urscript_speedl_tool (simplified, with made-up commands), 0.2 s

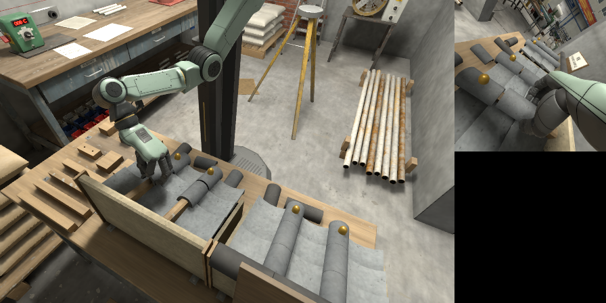R -211 590 463, -12 97 -22, 89 1 -45, 45, tips 19 22 148, 30 86 150, 8 86 150, -13 51 68. Base. Camera 788, 2 72 69, 100 -3 0

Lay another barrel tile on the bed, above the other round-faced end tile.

speedl(in_tool([0.005, -0.001, 0.051, 0.03, 0.03, -0.03]), a=5)
rq_move(188)
set_thumb([0.000, 0.000, 0.000])
set_index([0.000, 0.000, 0.000])
set_middle([0.000, 0.000, 0.000])
set_ring([0.000, 0.000, 0.000])
set_base([0.000, 0.000, 0.00])
